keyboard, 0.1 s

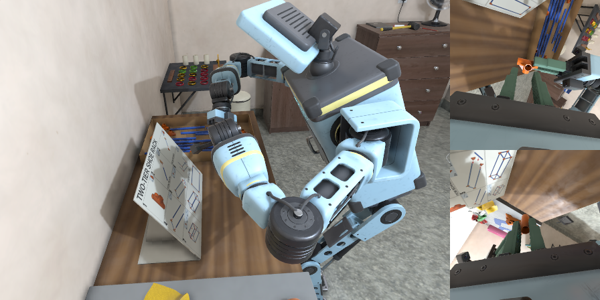R -23 559 871, 2 70 -71, 68 51 53, 15. L -20 527 795, -3 70 71, -3 -71 70, 26. Base. Camera 770, -2 55 83, 100 3 0

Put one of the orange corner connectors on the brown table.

R> x15 B -8 17 0.0
